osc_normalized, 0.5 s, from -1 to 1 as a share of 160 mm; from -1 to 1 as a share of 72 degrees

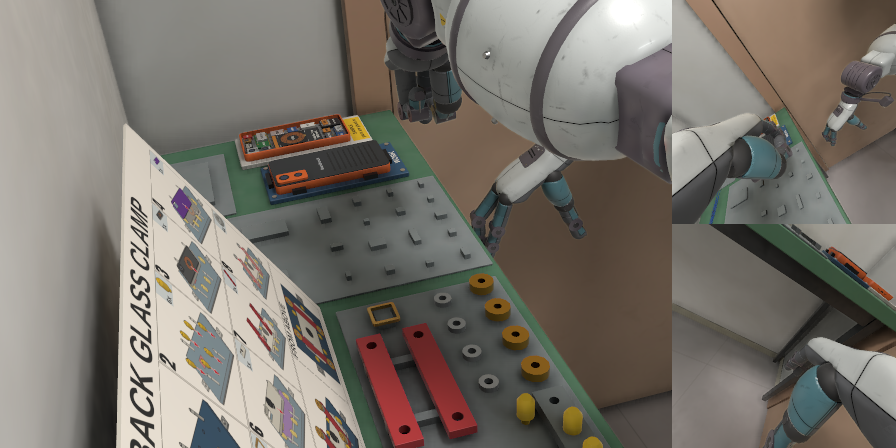R 351 -147 677, -9 -2 -100, 100 3 -9, 119, tips 21 -14 152, 30 130 154, 6 130 154. L 520 72 977, 0 0 -100, -21 98 0, 0, tips 45 -96 117, 40 -136 150, 7 -50 80. Base. Camera 585 902 1407, 6 -84 -54, -99 1 -11

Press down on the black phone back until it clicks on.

[0.000, 0.000, 0.000, 0.000, 0.000, 0.000, -1.00, 0.000, 0.000, 0.000, 0.000, 0.000, 0.000, 0.000, 0.000, 0.000, 0.006, 0.002, 0.008, 0.000, 0.000, 0.000, 1.00, -0.029, 0.210, 0.183, -0.032, 0.019, 0.013, 0.000, -0.013, 0.194, 0.000, 0.000, 0.000]
